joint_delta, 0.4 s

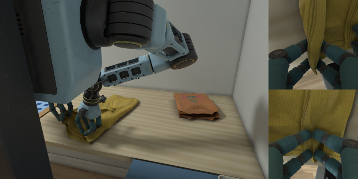R joints 69 25 -115 123 -133 62 33, 247 6 26, 3 24 -97, -20 -95 -24, 0, tips 18 -10 129, 19 6 128, -19 8 129, -19 -8 129. L joints 87 50 -126 137 -121 56 -12, 263 118 68, -2 -18 -98, -27 -95 18, 0, tips 19 8 132, 19 -8 132, -19 -8 133, -19 8 133. Torso joints 756. Base. Camera -328 -364 465, 89 27 -38, 28 -96 -2

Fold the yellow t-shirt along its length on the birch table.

R509447507466559561499500t500524485i500466473m500465472r500536473 L499513497501495487490500t500468478i500545461m500544462r500457462 B500500500
